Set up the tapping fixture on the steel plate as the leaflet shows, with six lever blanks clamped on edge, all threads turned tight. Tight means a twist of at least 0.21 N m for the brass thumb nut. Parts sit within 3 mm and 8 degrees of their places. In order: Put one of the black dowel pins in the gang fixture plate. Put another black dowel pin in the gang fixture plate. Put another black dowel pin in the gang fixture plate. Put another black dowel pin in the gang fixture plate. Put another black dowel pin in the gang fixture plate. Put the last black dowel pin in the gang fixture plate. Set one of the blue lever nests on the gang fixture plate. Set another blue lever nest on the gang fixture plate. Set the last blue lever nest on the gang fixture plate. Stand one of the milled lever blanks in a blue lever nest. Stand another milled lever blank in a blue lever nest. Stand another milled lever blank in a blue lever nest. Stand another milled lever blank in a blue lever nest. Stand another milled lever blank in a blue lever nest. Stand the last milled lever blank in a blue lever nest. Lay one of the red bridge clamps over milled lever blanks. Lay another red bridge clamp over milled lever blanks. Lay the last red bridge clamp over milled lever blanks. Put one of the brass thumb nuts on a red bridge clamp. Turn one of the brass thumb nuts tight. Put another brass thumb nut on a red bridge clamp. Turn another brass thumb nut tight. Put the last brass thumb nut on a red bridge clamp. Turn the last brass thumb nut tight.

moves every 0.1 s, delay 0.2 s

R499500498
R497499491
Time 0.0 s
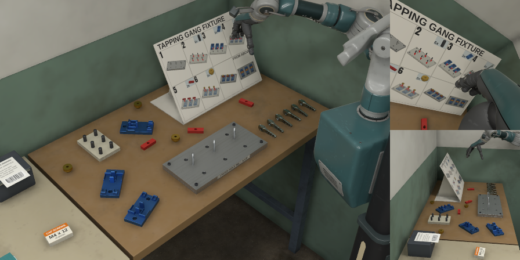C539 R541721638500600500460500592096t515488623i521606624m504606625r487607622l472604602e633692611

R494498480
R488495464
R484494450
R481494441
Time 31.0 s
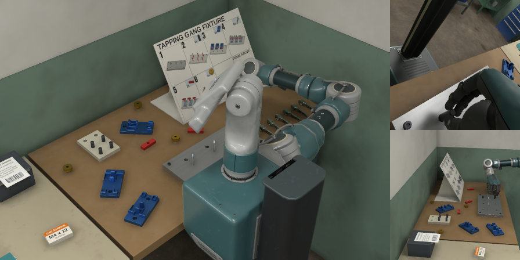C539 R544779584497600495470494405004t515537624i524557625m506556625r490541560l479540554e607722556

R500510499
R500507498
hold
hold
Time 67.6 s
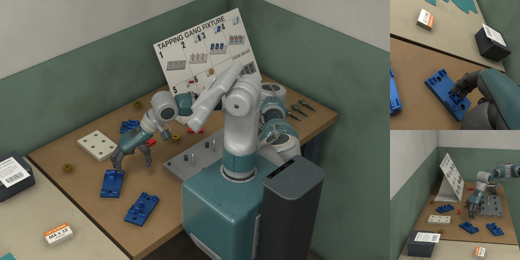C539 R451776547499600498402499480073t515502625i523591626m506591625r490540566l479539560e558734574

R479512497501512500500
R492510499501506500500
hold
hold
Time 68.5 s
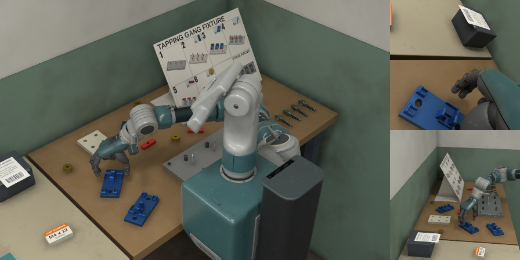C539 R438781546499600500400499505073t515502625i523591626m506591625r490540566l479539560e541738572

R500514499t500506500i500493500m500492500
R500511499t500510500i500490500m500488500
R500507499t500510500i500490500m500489500
Rt500509500i500496500m500500499
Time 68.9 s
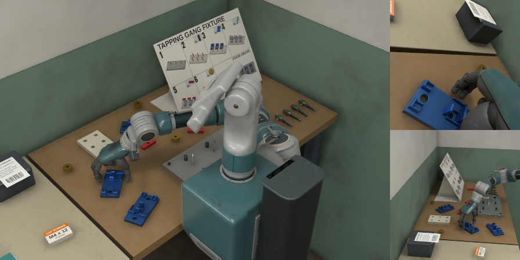C539 R438788546499600500400499505069t515504625i523589626m506588626r490540566l479539560e541740571

Rt500498500i501500500m500503500
Rt500506499i500497499m500495499l500500499
Rt501515498i499492499m500489498r500500497l501500497
Rt501523496i499488498m500486497
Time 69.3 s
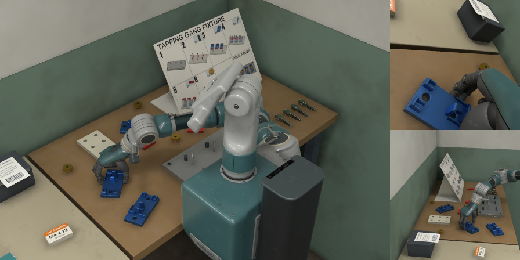C539 R438789546499600500400499505056t515511625i524582626m506583625r490540566l479539560e541741571

R500500498m500489498r500500497
Rt501524496i499488498m500487497r500500497l501500497
Ri499488499
Rr500500497
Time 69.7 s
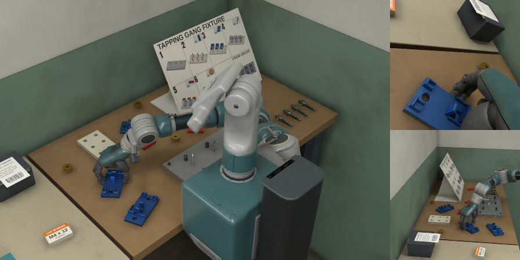C539 R438789546499600500400499505053t515512624i524580625m506579625r490540563l479539557e541741571

R500494499r500501497l500500498
R500483499
R505471500500498500500
R515463502500494500500t502523497m499488498r500501498l500501498
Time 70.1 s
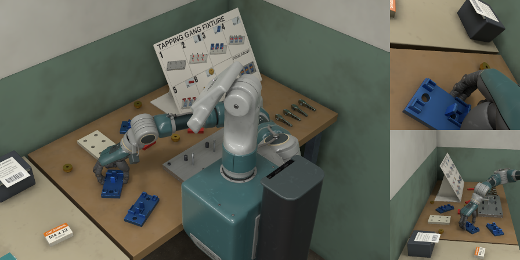C539 R438789546500600500400500505052t515512624i524579625m507579625r490540560l479539554e541741571

R529465505500490500500
R542472509501485500500
R551481511501482500500t502522497i499490499r500501499l500501499
R555487512500480500500t501521497m500489498
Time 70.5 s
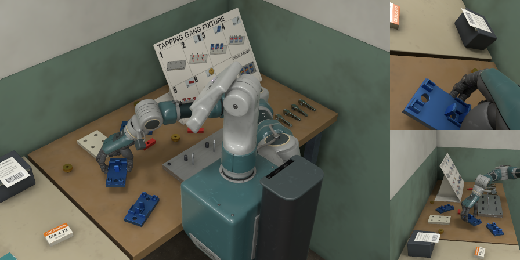C539 R443777547499600500400499497052t515512624i523579625m506579625r490541557l479540552e547735573

R556491512500479500500r499501499l500501499
R557494512500478500500t501520498m500490498r499501499e554489491
R557494513500479499500i500491499l500501500
R557494513500479499500t501519498
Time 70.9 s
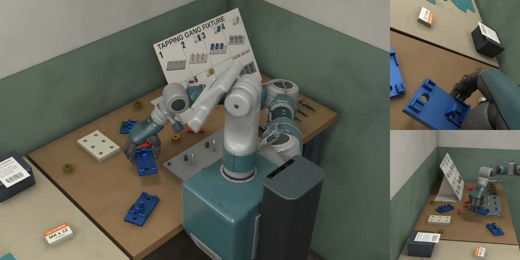C539 R465771552499600500404499471053t516511624i523579626m506579626r490542556l478541551e569731573

R555494512501480499500t501521497
R551495511501481500500
R541499508500485499500i499490499
R527505506499490499500
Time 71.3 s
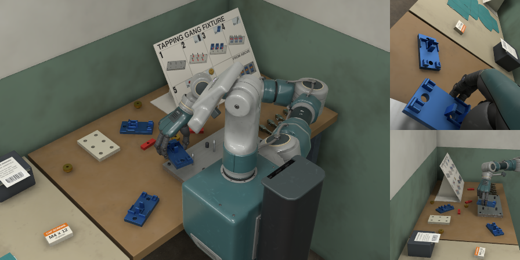C539 R488768558498600501417499444053t516511625i524579626m506579626r490543556l478542551e588727568

R513507503500494499500
hold
R501501499
hold
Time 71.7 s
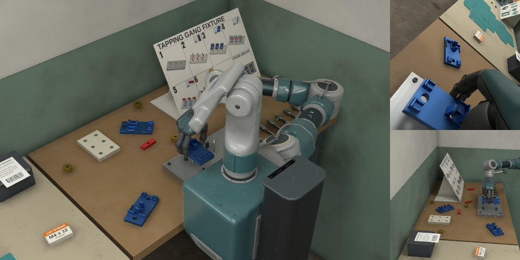C539 R500770561498600500427499432053t516511625i524579626m506579626r490543556l478542551e596725564

hold
R499499498498499499500
R498500497496499499500
R498501497497499500500
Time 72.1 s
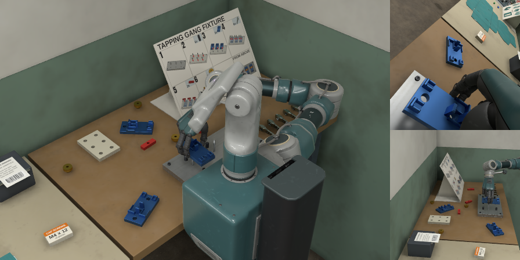C539 R501770561499600500427499431053t516511625i524579626m506579626r490543556l478542551e596725564

R500503498
R500510498
R500517499
R500520499
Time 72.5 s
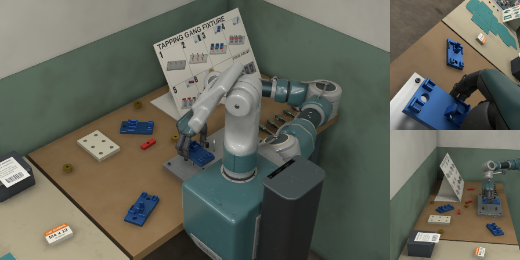C539 R500771560499600497428497430053t516511625i524579626m506579626r490543556l478542551e595726564

R500519499
R500516498
R500512498
R500510499t500520497m500490497
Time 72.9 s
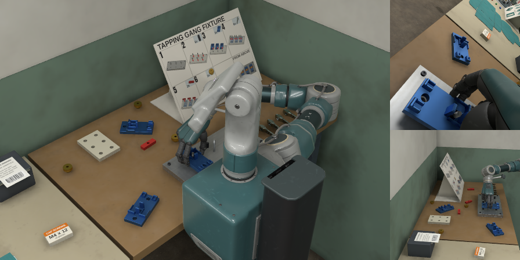C539 R500780560499600497428497430053t516511625i524579626m506579626r490543556l478542551e595728564

R500509499
R500506499
hold
hold
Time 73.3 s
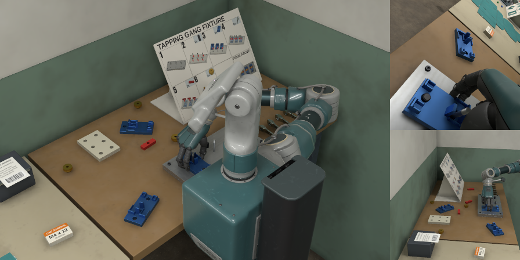C539 R500784560499600497428497430053t515511625i524579626m506579625r490543556l478542551e595729564

R500501499t500511499i500495499m500495499
Rt500500501i500499500m500499500
Rt500499500i500501500m500501500
Rt500498500i500501500m500501500
R500500499t500498500i500502500m500502500
R500498499t500497500i500503500m500502500
R500488499t500492500i500509500m500509500r500499504l501498502
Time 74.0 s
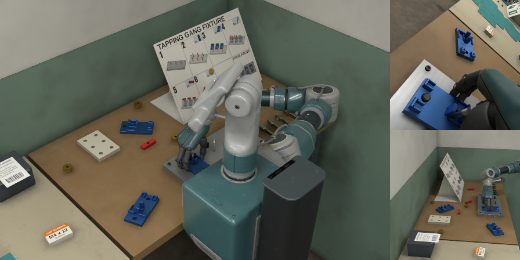C539 R500784560499600497428497430056t515510625i524581626m506581626r490543556l478542551e595730564

R500477498t500494500i500507500m500508500r500499503l500499503e502491500
R498465496500497500500t500497500r500498507l501498506
R495459492500493500500t500499500i500503500m500503500r500499504l500499504
R486462483500481500500
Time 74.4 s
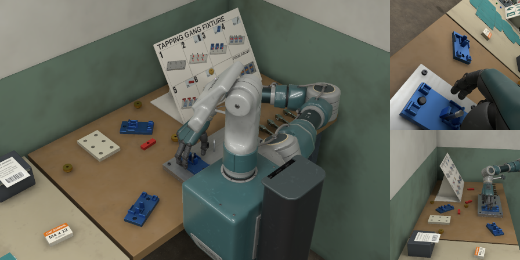C539 R500778560499600497428497430071t515503625i524589626m507589626r490542559l478541553e595728564

R478471473501468500500r500500502l500500502
R471483465501459499500l501500502e438508522
R468491461501455499500r500500502e428506519
R467497460501453500500r500500502l501500501e423505513
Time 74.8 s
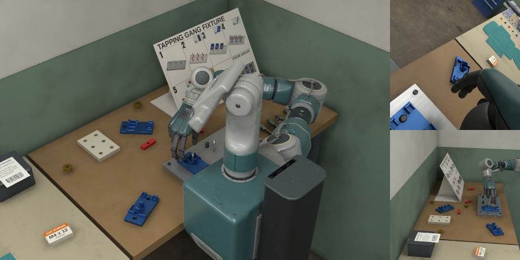C539 R494764553499600497454497411074t515502625i524591626m507591626r490541563l478539557e585728569

R468499460501452500500l501500501
R468500460501452500500
R468500459501452500500r500500501e420495491
R467502459500453501500e424478486
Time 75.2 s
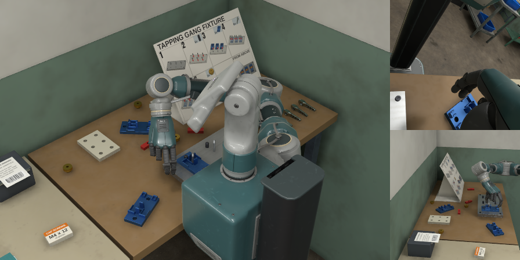C539 R481763537501600498519498402074t515502625i524591626m507591626r490541565l479539559e554730575

R468505460500454501500e429462481
R472512464500459501500e438463477
R477518471501465501500e448469474
R485527480500476500500e466480480
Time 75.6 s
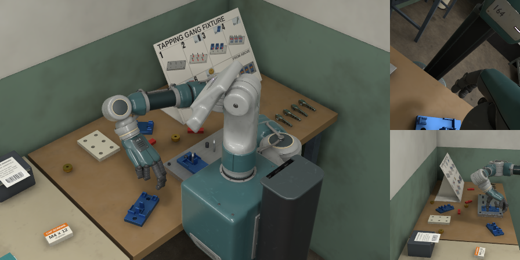C539 R467764522501600499576498434074t515502625i524591626m507591626r490541566l479539559e522722569

R492533489500487500500e478495486
R497531496500495501500e492508495
R499523498e498512499
R500512499e498507499
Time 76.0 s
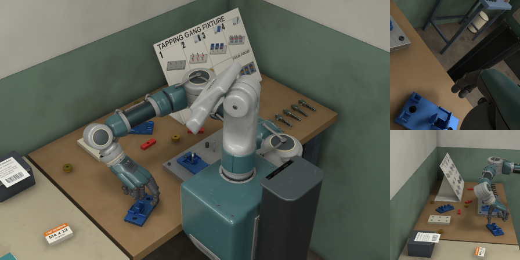C539 R462776515502600500591498460074t515502625i524591626m507591626r490541566l479539559e506714561

R501504498500500500500
hold
R500500499
R500501499
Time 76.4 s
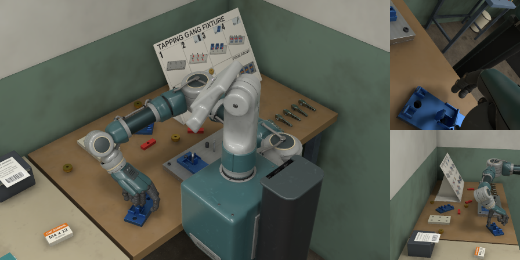C539 R462780515501600500592499460074t515502625i524591626m507591626r490541566l479539559e505717560

R499506500
R499511500
R499514500
R499515499t500501500i500499500m500497500
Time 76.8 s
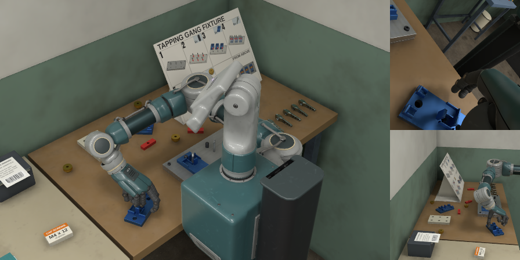C539 R462782515501600500592499460074t515502625i524591626m507591626r490541566l479539559e505717560

R499513499t500507500i500493500m500492500
R500511498t500511500i500490500m500488500
R500506498t500511500i500490500m500489500
R500502499t500508500i500496500m500495500
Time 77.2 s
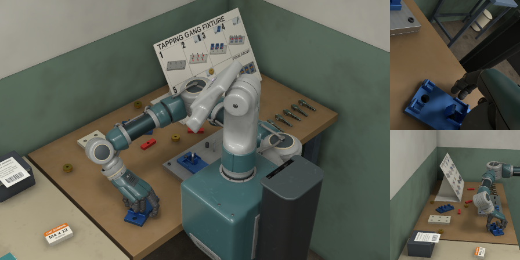C539 R461788515501600500592499460065t515506625i524587626m507586626r490541566l479539559e505721560

Rt500497500i500496500m500500499
Rt500506499m500495498r500500499
R500500499t501516498i499492499m500491498r500500497l500500497
Rt501525496i499490498m499488497
Rm499489498r500500497
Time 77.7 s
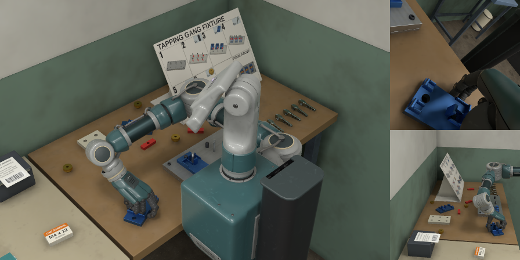C539 R461789515501600500592499460055t515511624i524580626m507580625r490541566l479539559e505722560

Rt501525496i499488498m499487497r500500497l501501498
R500498499l501501498
R500488499r500500497l501501498
R501475499m500487498l500500498e501484502
R502462500500502500500r500501497l500500498e504477503
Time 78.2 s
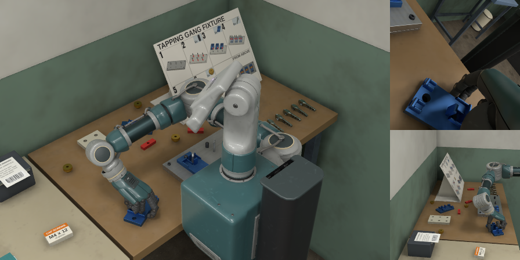C539 R461789515501600500592499460052t515512624i524580625m506579625r490540561l479540555e505722560

R505456503500505500500e511476507
R513459513500513500500t502524496i499489499r500501498l500501498e525481515
R523469524500523500500e543485523
R533481535500532500500t502522497m500488497r500501498e561491528
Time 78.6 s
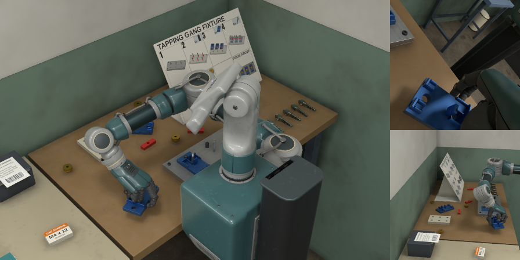C539 R462776516501600499590499457052t515512624i524579625m506579625r490541558l479540553e507714561

R539488541500538500500e574496527
R541494543499541500500t501522497i499490499r500501499e583500522
R541498543499542500500t501521497m500489498e583502513
R540499543500541500500e584504505
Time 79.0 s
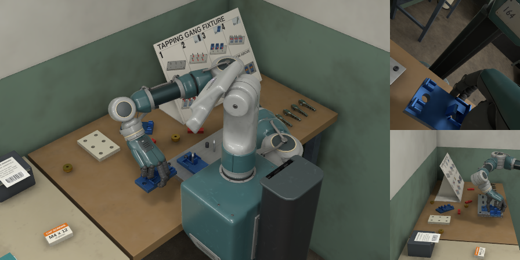C539 R474767529500600500566500425052t515512624i524579625m507579625r490542556l478541551e530710572

R541499543500541500500e581504496
R541499543500541500500e579505489
R541499543500541500500e573508483
R541498543500541500500e569506477
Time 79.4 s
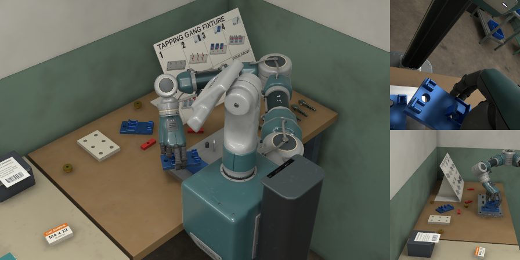C539 R491766547499600499513499401053t515512624i524579626m507579626r490542556l478541551e564711574

R541500542500541500500e562507473
R538500540500538500500t500520498i499491499e554508472
R533502535500533500500
R522507524500523500500
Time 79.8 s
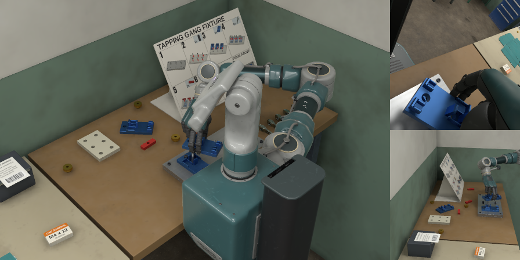C539 R508767565499600499456499410053t515512624i524579626m507579626r490542556l478541551e593713566

R512510513501513500500
R504507504501505499500t501522497
R501502500
hold
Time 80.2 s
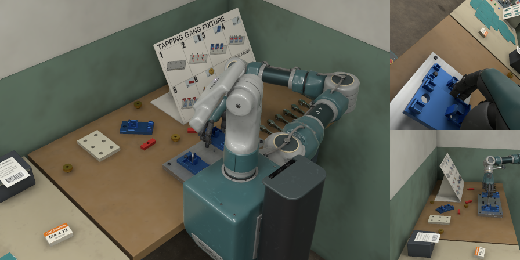C539 R518769576498600499428499431053t515511625i523579626m507579626r490542556l478541551e605716558

hold
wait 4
R499499498
R498502498500501500500
R498510499
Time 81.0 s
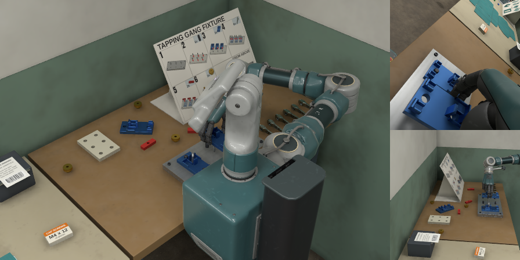C539 R518770576499600500427499432053t515511625i523579626m507579626r490542556l478541551e605716558

R499517499
R500520499
R500519499
R500516499
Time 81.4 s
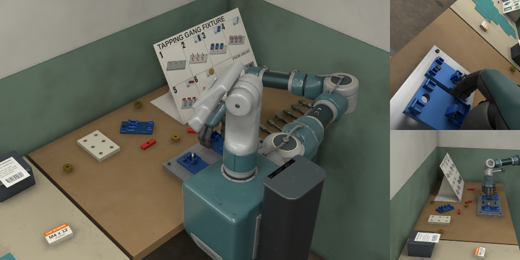C539 R518775576499600500426499432053t515511625i523579626m507579626r490542556l478541551e605717558

R500512499
R500510498
R500509498
R500506498
